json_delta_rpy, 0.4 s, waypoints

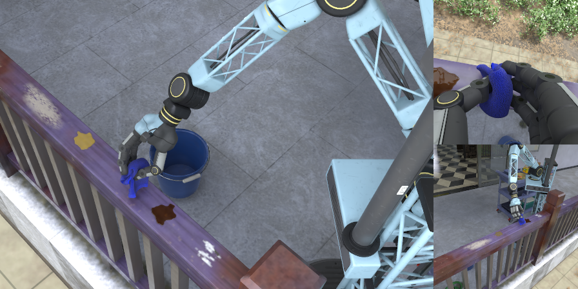R 221 766 1046, -36 56 -74, 65 72 23, 19, tips 0 -27 175, 30 2 177, 0 15 178, -30 6 178. Camera -587 624 2263, 59 -6 -81, -3 -100 6

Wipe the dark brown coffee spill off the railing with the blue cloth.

{"arm": {"position": {"x": -24.7, "y": -24.7, "z": 6.1}, "rotation": {"roll": 1.7, "pitch": -6.1, "yaw": 6.0}, "grip": 0.03, "thumb": {"thumb_x": 0.0, "thumb_y": 16.4, "thumb_z": -5.5}, "index": {"index_x": 0.0, "index_y": -6.2, "index_z": -3.2}, "middle": {"middle_x": 0.0, "middle_y": -9.3, "middle_z": -3.5}, "ring": {"ring_x": 0.0, "ring_y": -7.7, "ring_z": -4.1}}}
